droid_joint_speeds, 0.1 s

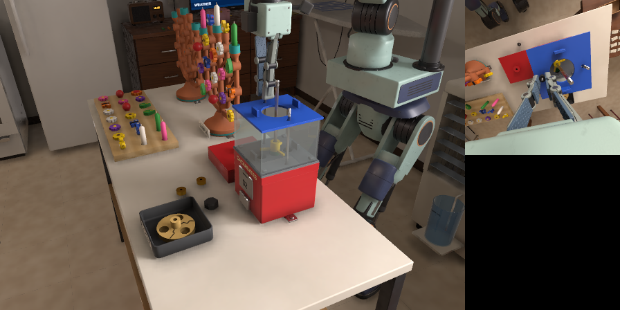R joints -17 25 -4 89 2 66 22, 534 127 270, 1 0 -100, 16 99 0, 15. Torso joints 309. Base. Camera 1033 771 578, -46 -73 -51, -84 55 -3

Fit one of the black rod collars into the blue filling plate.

[0.00, 0.02, 0.00, 0.05, 0.00, -0.07, 0.00, 0.95, 0.000, 0.000, 0.000, 0.00]
